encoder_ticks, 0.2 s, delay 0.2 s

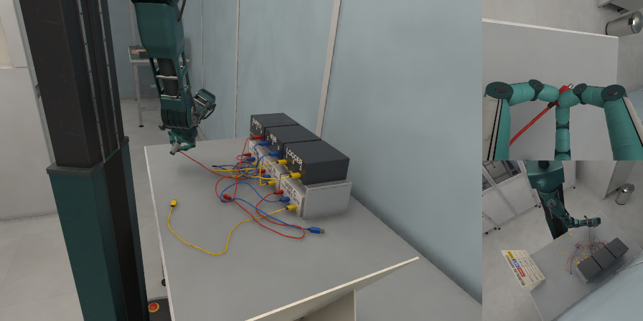R joints -85 14 77 29 -113 -5, -7 391 80, -48 35 -80, 17 94 31, 6, tips 0 -14 136, 3 1 132, -14 8 136. Torso joints 827. Base. Camera 328 -772 596, -6 90 -42, 100 8 3
1086,2206,2923,2374,763,1987,6,0,-14,136,3,1,132,-14,8,136,827,0,0,2048

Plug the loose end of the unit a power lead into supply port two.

1108,2161,3060,2454,834,2288,0,0,-6,130,3,2,134,-4,0,127,827,0,0,2048
